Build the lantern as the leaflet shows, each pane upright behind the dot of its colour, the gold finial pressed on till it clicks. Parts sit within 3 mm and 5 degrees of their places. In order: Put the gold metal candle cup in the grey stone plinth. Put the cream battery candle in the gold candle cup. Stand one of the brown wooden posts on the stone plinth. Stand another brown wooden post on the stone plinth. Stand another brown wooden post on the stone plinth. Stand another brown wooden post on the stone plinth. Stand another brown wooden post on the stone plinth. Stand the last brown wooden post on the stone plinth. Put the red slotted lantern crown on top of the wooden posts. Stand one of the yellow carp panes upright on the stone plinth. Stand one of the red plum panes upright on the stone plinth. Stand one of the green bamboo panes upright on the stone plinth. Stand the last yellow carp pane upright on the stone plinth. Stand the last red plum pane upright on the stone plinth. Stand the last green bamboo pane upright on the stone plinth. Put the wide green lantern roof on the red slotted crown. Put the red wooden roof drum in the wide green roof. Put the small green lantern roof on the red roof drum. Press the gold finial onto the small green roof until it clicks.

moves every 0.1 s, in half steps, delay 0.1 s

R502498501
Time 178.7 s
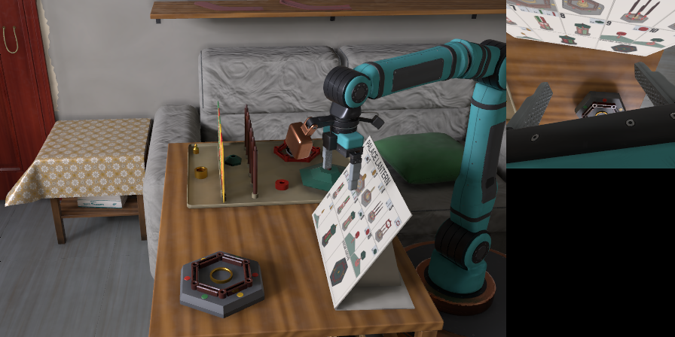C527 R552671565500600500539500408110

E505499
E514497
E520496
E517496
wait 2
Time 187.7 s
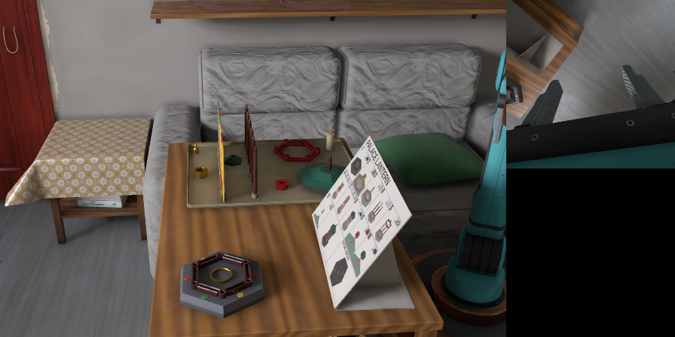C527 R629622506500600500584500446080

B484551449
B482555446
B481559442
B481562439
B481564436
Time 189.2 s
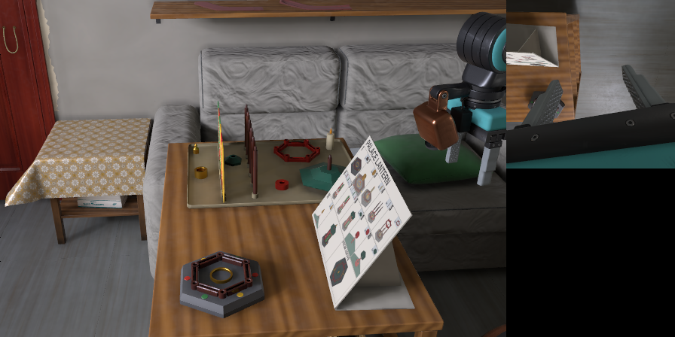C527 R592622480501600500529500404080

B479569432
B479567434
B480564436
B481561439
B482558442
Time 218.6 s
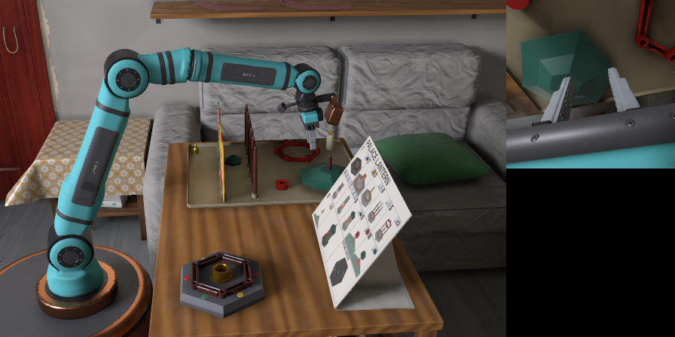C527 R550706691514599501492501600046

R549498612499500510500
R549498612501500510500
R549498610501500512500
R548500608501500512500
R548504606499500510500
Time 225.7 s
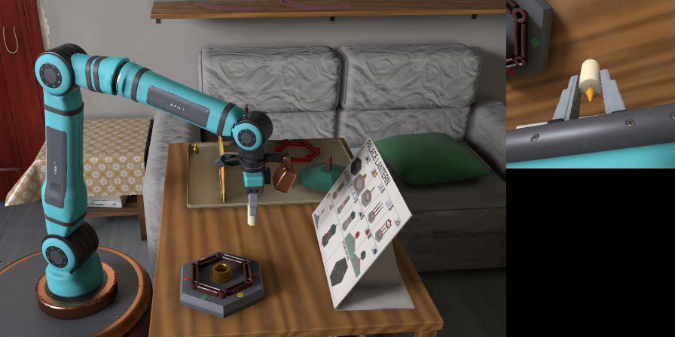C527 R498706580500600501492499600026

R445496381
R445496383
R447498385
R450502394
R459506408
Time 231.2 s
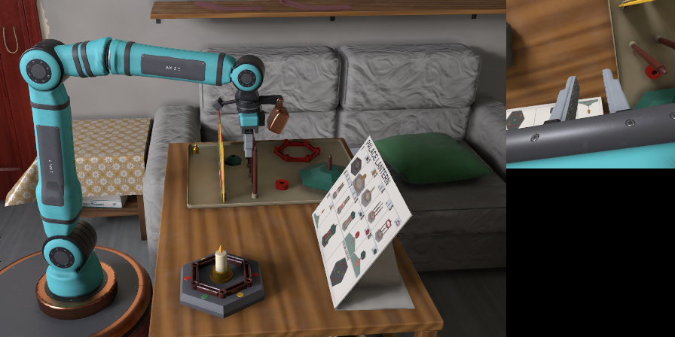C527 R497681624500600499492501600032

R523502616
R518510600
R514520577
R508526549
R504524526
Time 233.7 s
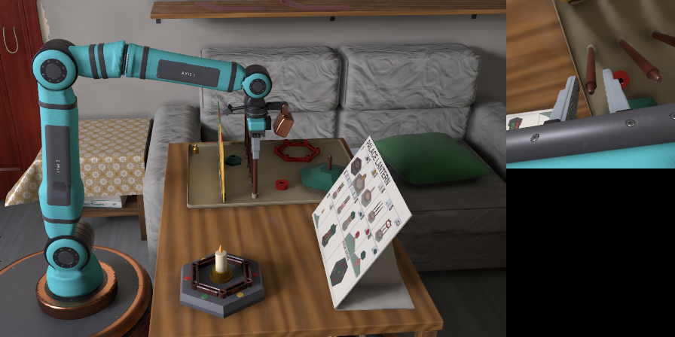C527 R502697649500600499492501600032

hold
R498498500500500498468
hold
hold
hold
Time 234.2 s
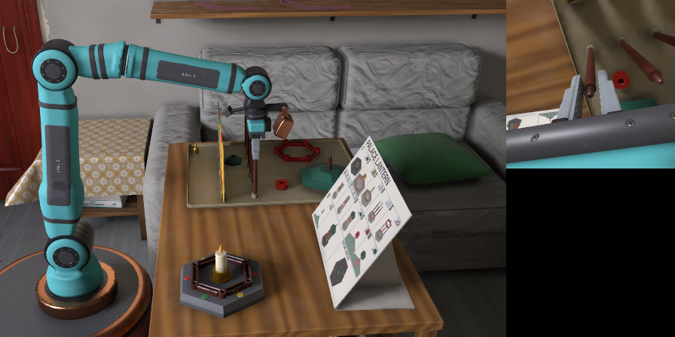C527 R502698649500600499492501600013

hold
hold
R498474498
R498450496
R500436480
R501440458
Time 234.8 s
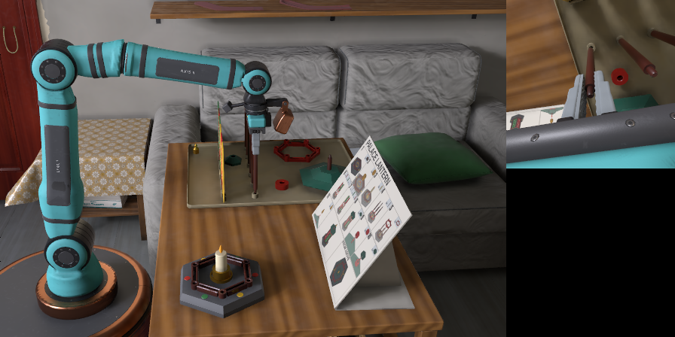C527 R502692649501600499492501600012

R506452424
R508462398
R510474382
R510480378
R508486376
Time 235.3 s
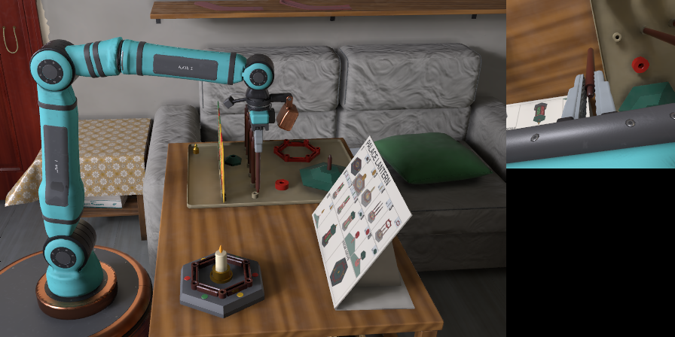C527 R504683629501600500492500600012

R504488376
R498488375
R494488375
R490488375
R488486377
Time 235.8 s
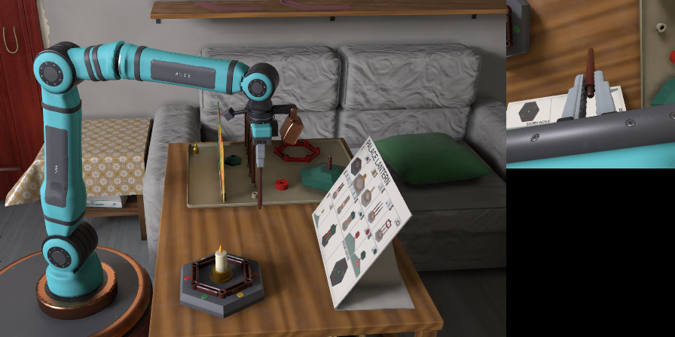C527 R505680600501600500492500600012

R484486378
R480488378
R476488378
R470488379
R465486381
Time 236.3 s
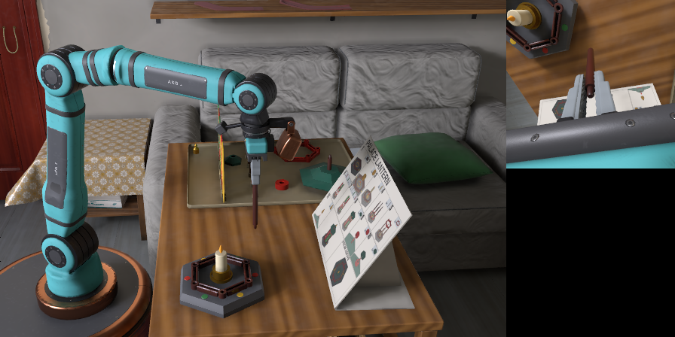C527 R501678571501600500492500600012

R461488383
R459488384
R455488386500500500500
R451490388
R449496390
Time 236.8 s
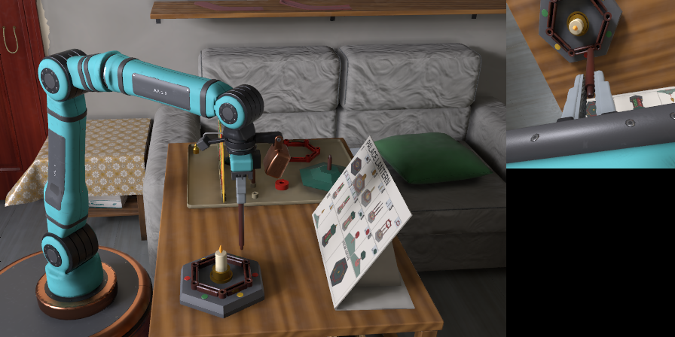C527 R491675544501600501492499600012

R452514398
R457530410
R469544437
R481546462
R491538485
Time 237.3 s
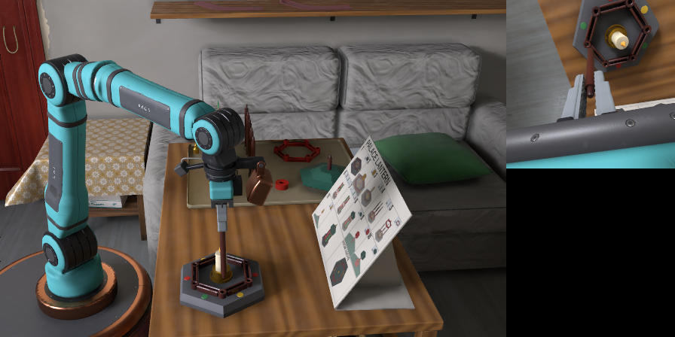C527 R482681523501600501492499600012

R496524496
hold
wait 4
R500496504
R500496506
hold
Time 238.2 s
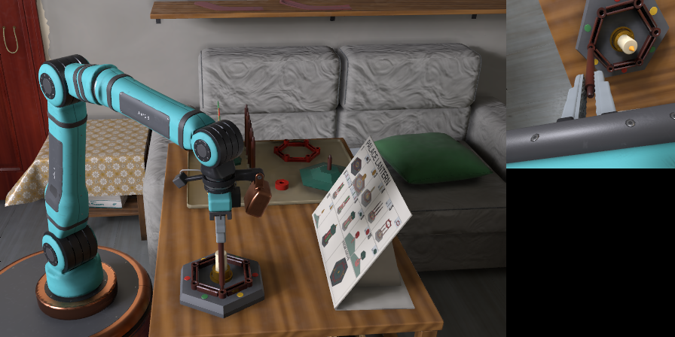C527 R482686521501600500492500600012

hold
hold
R498510502
R498522502
R498530502
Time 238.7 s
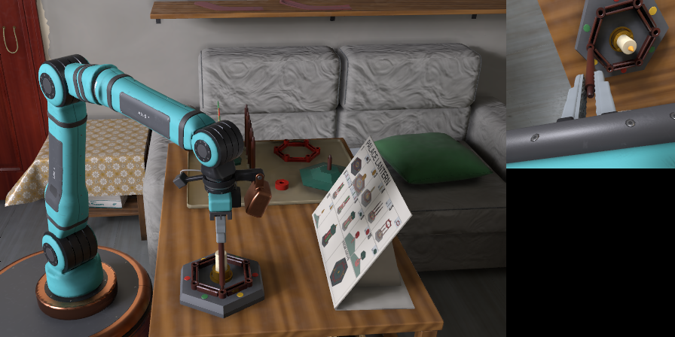C527 R482687522501600500492500600012

R498526502
R498516502
hold
hold
R500498502500500500514
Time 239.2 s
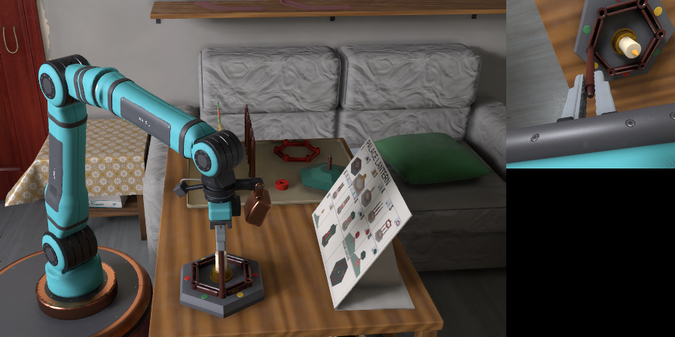C527 R481692522501600500492500600012

hold
hold
hold
R498492502
R498472502
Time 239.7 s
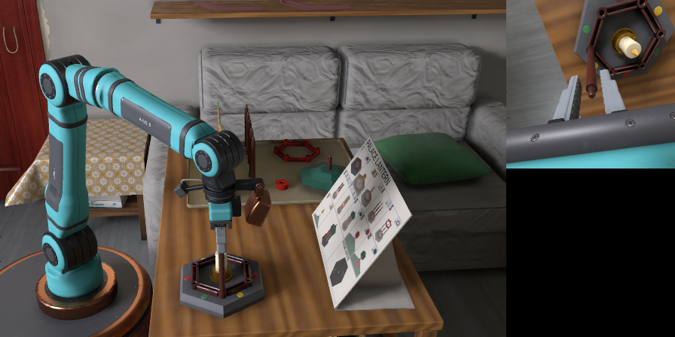C527 R482692522501600500492500600026

R498450504
R498434506
R499434512
R503442534
R509452565
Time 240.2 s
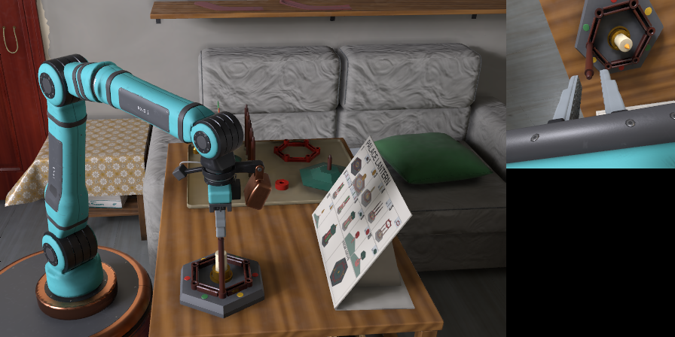C527 R482680523501600500492500600026

R512466597
R512478619
R514490630
R515496632
R516500630
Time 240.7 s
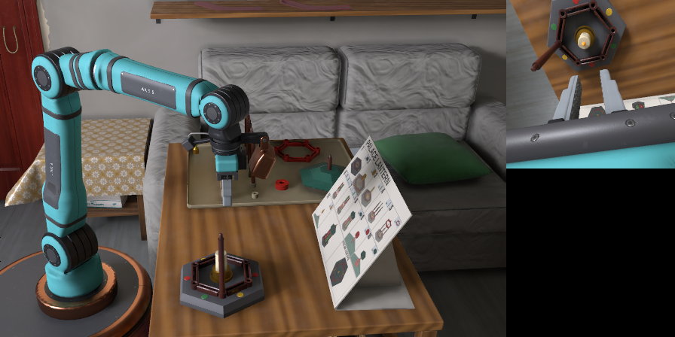C527 R485675547500600500492500600026

R515502632502500500506
R515502632
R515502632
R516502630
R515502632
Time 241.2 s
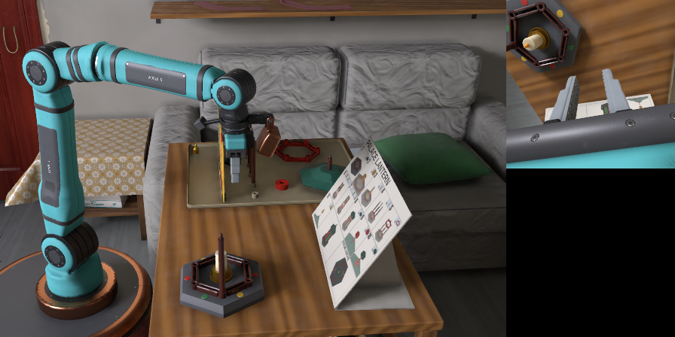C527 R489676577500600500492500600032

R515502632
R515502632
R516502630
R518504630
R518502630
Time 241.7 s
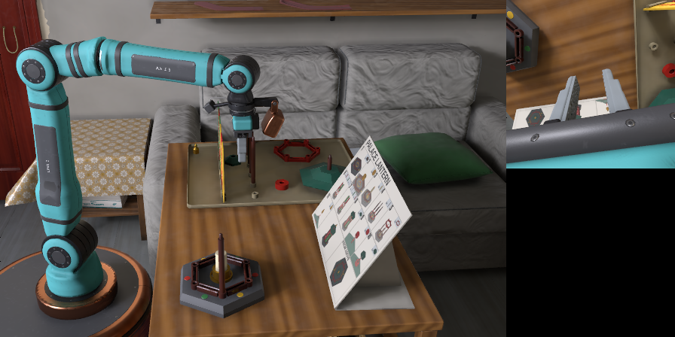C527 R493676607500600500492500600032

R516502630
R516502630
R516504630
R518504630
R516506630
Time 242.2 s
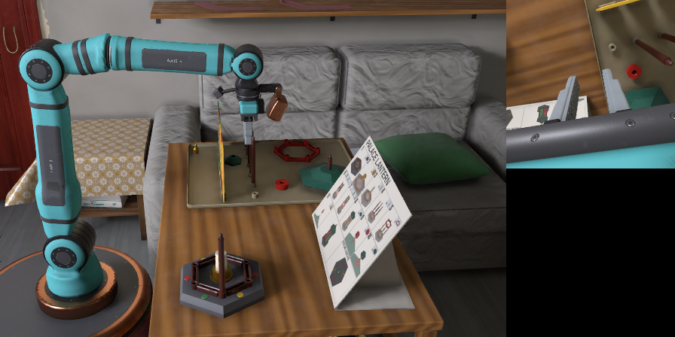C527 R497678637500600500492500600032

R516512626500500500500
R515520618
R510528595
R509532567
R503528536
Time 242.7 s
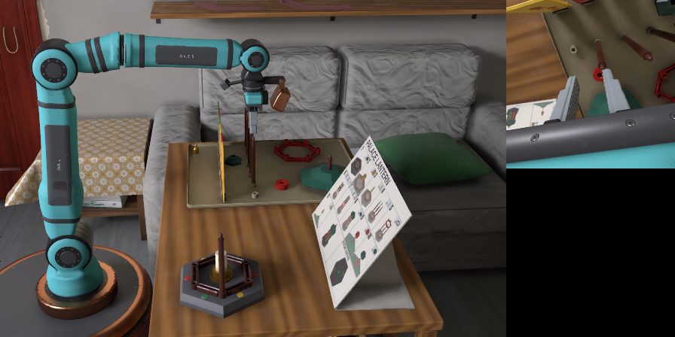C527 R500682664500600499492501600032

R501520516
R500510504
R500502500502500500500
hold
hold
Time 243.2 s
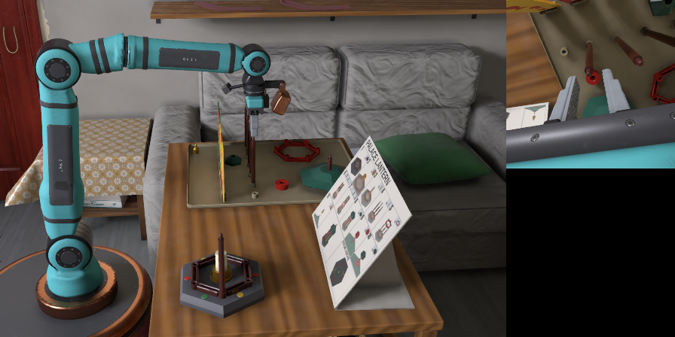C527 R501686667500600500492500600032

hold
hold
R496498496
hold
R496498496
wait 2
R498516498
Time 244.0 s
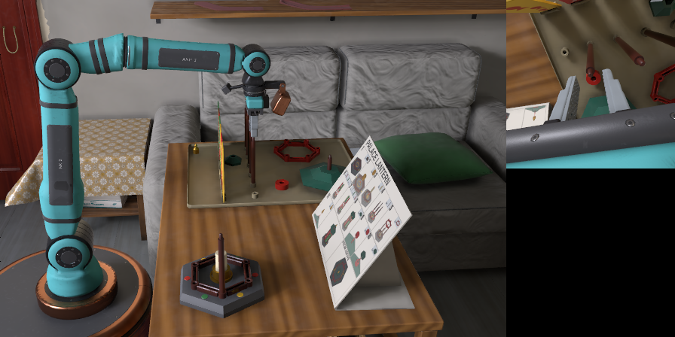C527 R500686667500600500492500600032

R498534498
R498548498
R498546500
R496536500
R496526500
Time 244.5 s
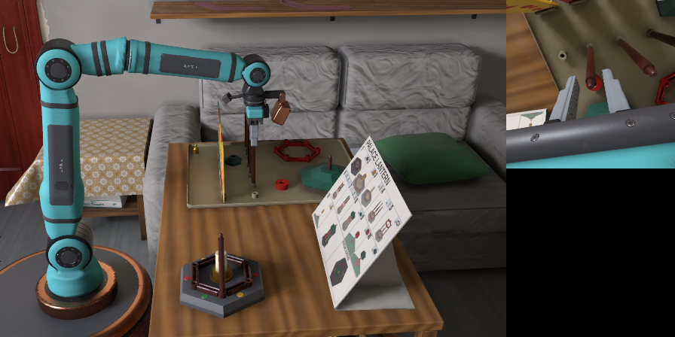C527 R501695667500600500492500600032

R498512498
R498504498
hold
R498498500500500500468
hold
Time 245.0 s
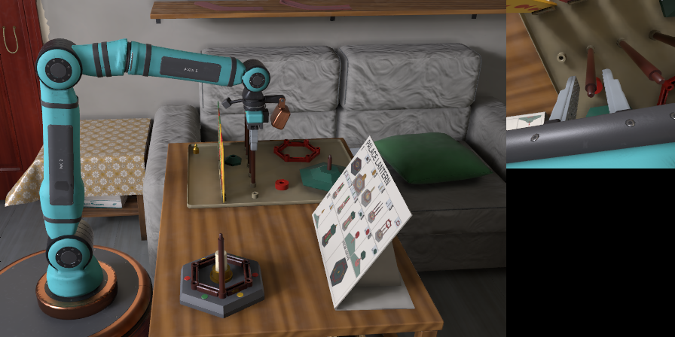C527 R500698666500600500492500600032

hold
hold
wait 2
R496476498
R496456494
R492450475
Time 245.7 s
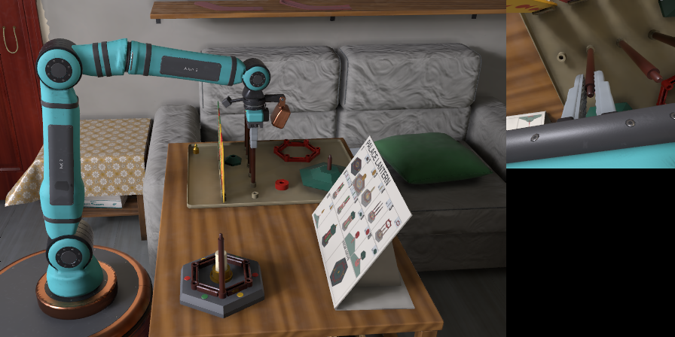C527 R500696666500600500492500600012

R486460453
R476474420
R470480397
R468486381
R466486377
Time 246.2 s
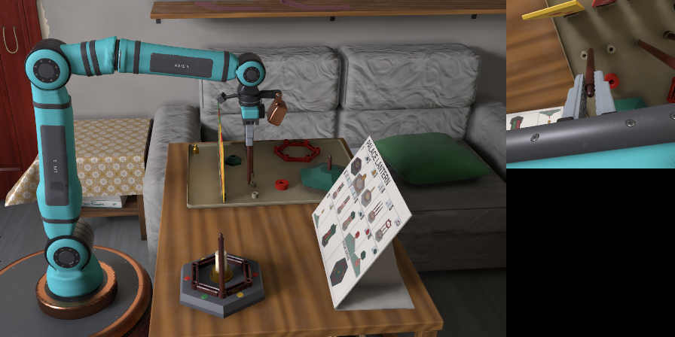C527 R496689651500600501492499600012

R466490377
R466492377
R466492377
R466492377
R466492377
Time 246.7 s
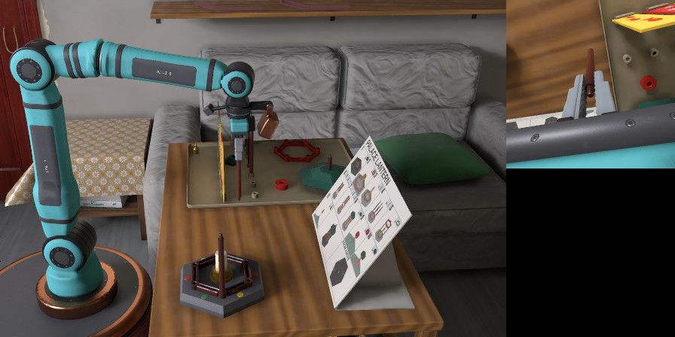C527 R489687622500600501492499600012

R466492377
R466492377
R466492377
R468492377
R468492377
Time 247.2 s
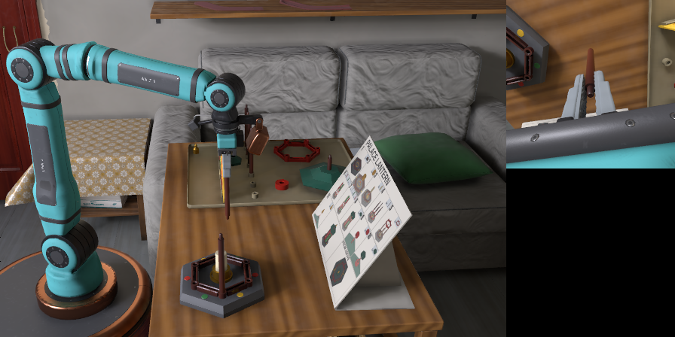C527 R481685594500600501492499600012

R468492377
R466492377
R466492377
R466492377
R468492377
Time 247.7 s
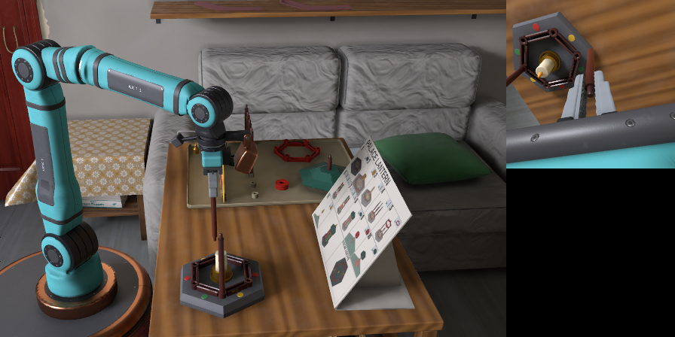C527 R474684565500600501492499600012

R468492377
R468498381
R469500389
R473504408
R480506428
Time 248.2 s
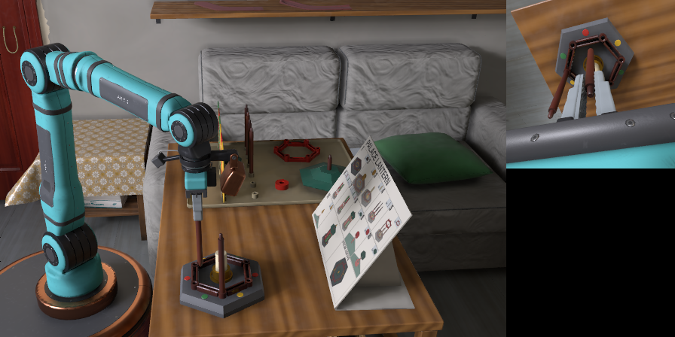C527 R467683538500600501492499600012

R487510457
R494510477
hold
hold
hold
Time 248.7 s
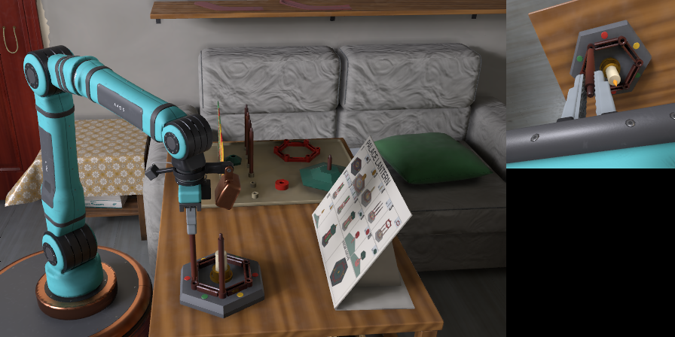C527 R465686529499600500492500600012

hold
hold
hold
R500498506
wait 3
R498510502
R498522502
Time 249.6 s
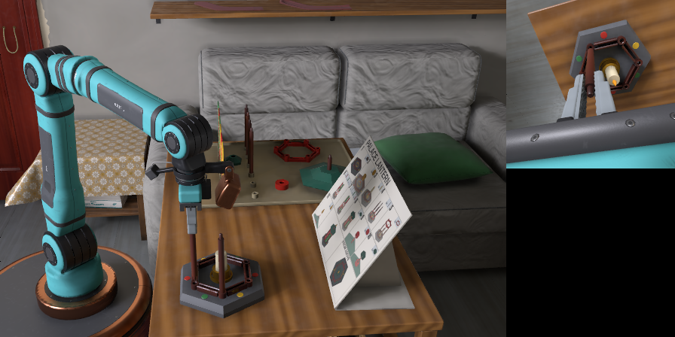C527 R465686530500600500492500600012

R498528502
R498526502
R498514502
hold
hold
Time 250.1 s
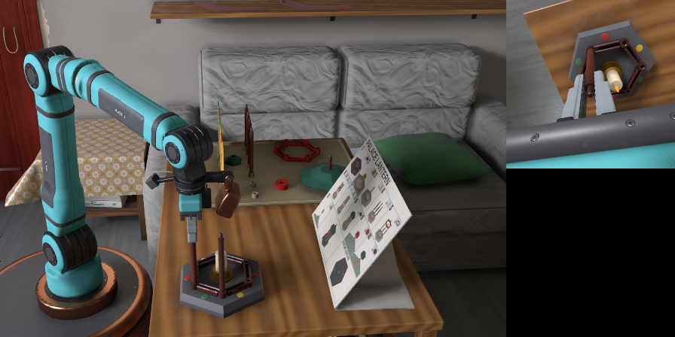C527 R465691530500600500492500600012

R498498502500500500514
hold
hold
hold
R500494504
R500474504
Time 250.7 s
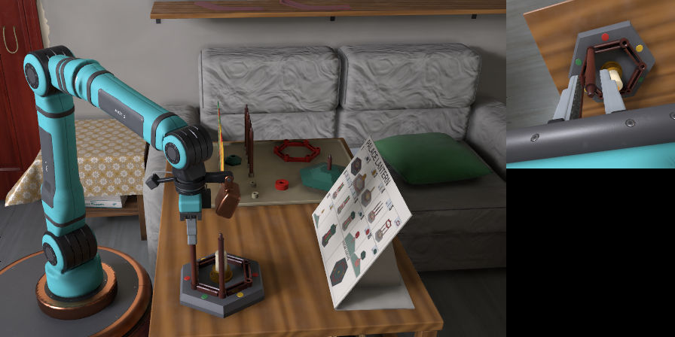C527 R465692530500600500492500600026

R498450502
R498432502
R499426508
R506428529
R510432555
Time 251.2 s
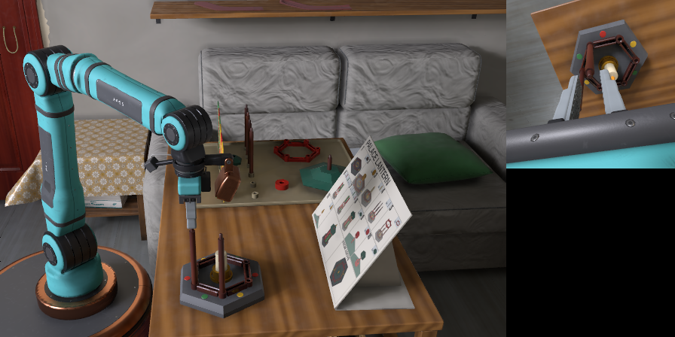C527 R465679530500600500492500600026

R517448588
R523466610
R526486625
R526498629
R526506629
